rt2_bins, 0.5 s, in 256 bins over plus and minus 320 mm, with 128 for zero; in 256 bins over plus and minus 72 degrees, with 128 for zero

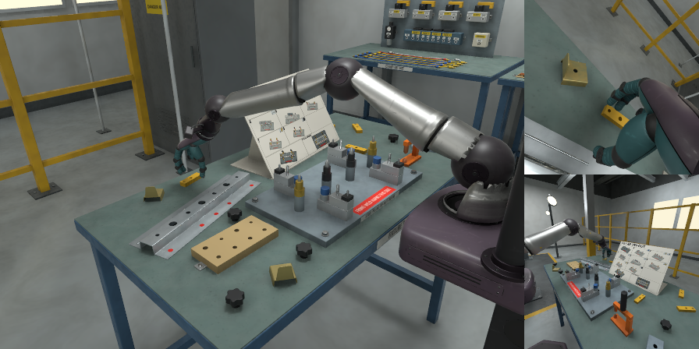R 797 225 50, 0 0 -100, 97 26 0, 63, tips 15 8 124, 24 86 125, 7 86 125, -10 40 66, -21 39 60. Base. Camera -167 845 591, 65 -62 -45, -70 -71 -4

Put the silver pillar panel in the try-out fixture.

0 127 128 129 128 128 128 87 128 128 128 128 128 128 128 128 128 128 128 128 128 128 128 88 146 128
